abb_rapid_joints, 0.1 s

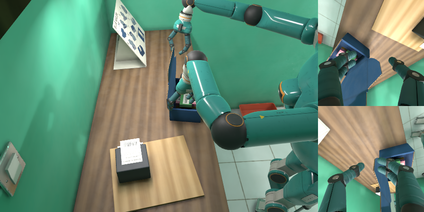R joints 95 46 -49 47 88 -89 -155, 679 -209 189, 16 31 -94, -99 10 -13, 30, tips 0 -24 145, 12 23 146, -12 23 147. L joints 100 62 -70 103 88 -79 -62, 539 141 178, 25 -13 -96, 58 81 5, 77, tips 0 51 146, 12 -41 147, -12 -44 147. Torso joints 452. Base. Camera 284 902 907, 31 -67 -68, -93 -37 -6
T_ROB_R: MoveAbsJ [95.3,45.6,-48.7,46.8,87.9,-89.4,-154.6], vmax, fine, tool0;
T_ROB_R: g_MoveTo 30.1;
T_ROB_R: Set_thumb [0.0,-24.1,145.4];
T_ROB_R: Set_index [11.5,22.9,146.4];
T_ROB_R: Set_middle [-11.5,23.4,146.5];
T_ROB_L: MoveAbsJ [100.1,62.5,-69.8,102.7,88.1,-79.1,-62.4], vmax, fine, tool0;
T_ROB_L: g_MoveTo 76.7;
T_ROB_L: Set_thumb [0.0,50.9,146.0];
T_ROB_L: Set_index [11.5,-41.5,146.7];
T_ROB_L: Set_middle [-11.5,-44.5,147.1];
Set_torso [452.1];
Set_base [0.0,0.0,0.0];

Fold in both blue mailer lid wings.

T_ROB_R: MoveAbsJ [95.2,45.6,-48.7,46.7,87.9,-89.4,-154.7], vmax, fine, tool0;
T_ROB_R: g_MoveTo 30.4;
T_ROB_R: Set_thumb [0.0,-24.0,145.4];
T_ROB_R: Set_index [11.5,22.8,146.4];
T_ROB_R: Set_middle [-11.5,23.7,146.6];
T_ROB_L: MoveAbsJ [97.5,64.7,-67.3,96.4,89.7,-74.9,-87.6], vmax, fine, tool0;
T_ROB_L: g_MoveTo 59.2;
T_ROB_L: Set_thumb [0.0,42.2,146.0];
T_ROB_L: Set_index [11.5,-29.5,146.7];
T_ROB_L: Set_middle [-11.5,-32.9,147.1];
Set_base [0.0,-0.2,0.0];
